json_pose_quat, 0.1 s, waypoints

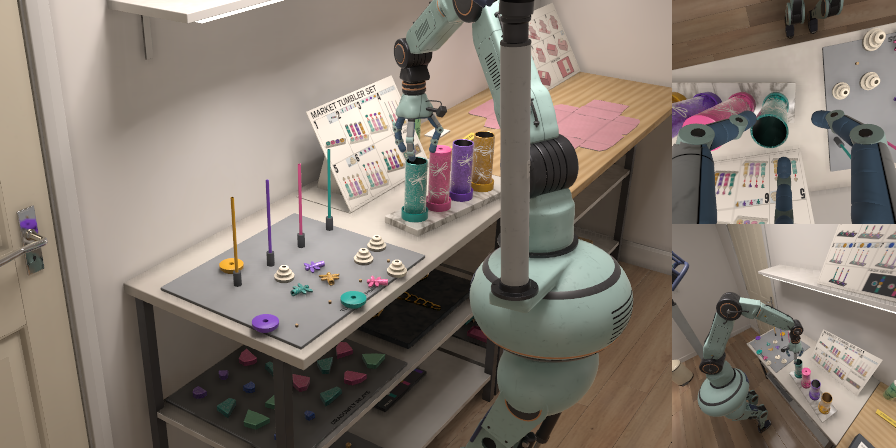R 420 -230 224, -8 2 -100, 64 76 -4, 71, tips 0 -44 147, 38 22 147, -37 22 147. Base. Camera -680 1596 1057, 53 -72 -44, -80 -59 0
{"arm": {"position": [0.420, -0.230, 0.224], "rotation": [0.042, -0.344, -0.938, 0.006], "gripper": 0.071, "thumb": [0.000, -0.044, 0.147], "index": [0.038, 0.022, 0.147], "middle": [-0.037, 0.022, 0.147]}, "base": [0.000, 0.000, 0.000]}

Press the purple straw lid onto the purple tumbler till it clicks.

{"arm": {"position": [0.423, -0.165, 0.214], "rotation": [0.063, -0.279, -0.958, 0.005], "index": [0.039, 0.022, 0.147], "middle": [-0.038, 0.022, 0.147]}}
